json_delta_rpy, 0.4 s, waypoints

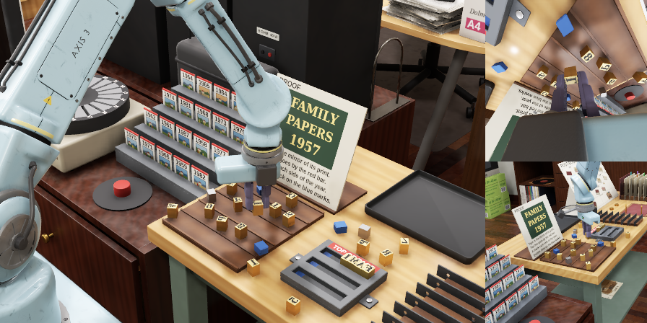R 537 -11 67, 1 1 -100, -81 58 0, 16. Base. Camera -195 -706 769, 60 61 -53, 71 -70 -1

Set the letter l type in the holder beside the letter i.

{"arm": {"position": {"x": 24.2, "y": -102.1, "z": -6.1}, "rotation": {"roll": -0.4, "pitch": -0.2, "yaw": 24.1}, "grip": 0.14}, "base": {"forward": 0.0, "left": 0.4, "turn_left": 0.0}}
